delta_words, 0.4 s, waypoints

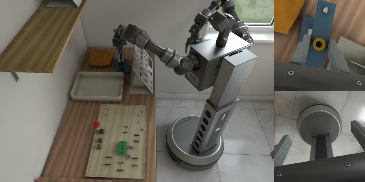R 443 1069 1463, 0 100 0, 89 0 46, 110. L -169 1046 1488, -9 86 50, 98 0 18, 33. Base. Camera 2063, -2 73 68, 100 2 0

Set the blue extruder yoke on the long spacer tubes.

R right 0 L up 1 tipaway 0 open 15 B500500500
